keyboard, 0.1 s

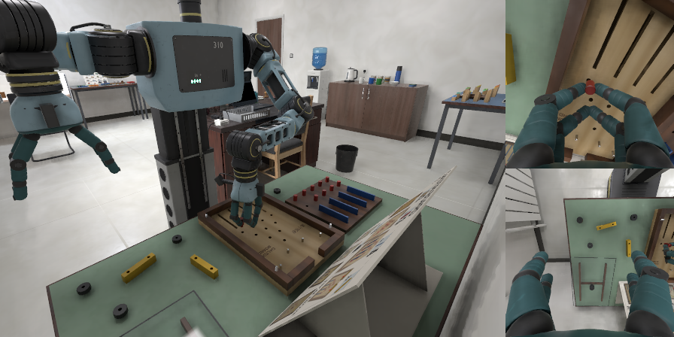R -317 177 383, 0 100 0, 74 0 67, 112, tips 19 -66 131, 19 66 131, -19 66 131, -19 -66 131. L -23 416 568, 0 100 0, 41 0 91, 7, tips 19 12 129, 19 -11 131, -19 -5 128, -19 5 128. Base. Camera 1256, -1 41 91, 100 2 0

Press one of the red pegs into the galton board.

L> f2 x7
